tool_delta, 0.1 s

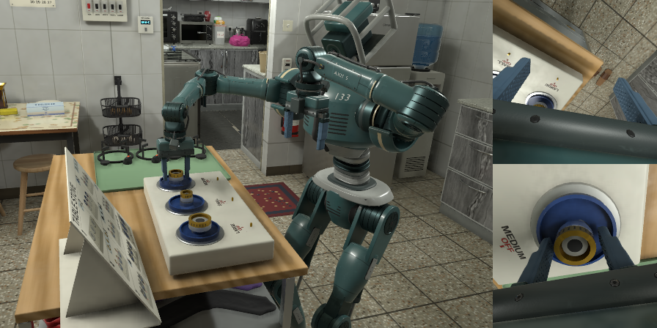R -205 534 1300, 1 100 1, -94 1 -34, 59. L 166 335 1103, 0 100 0, 62 0 -79, 110. Base. Camera 632, 1 35 94, 100 -4 0

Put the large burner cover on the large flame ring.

R500500483500500500500 B500500500
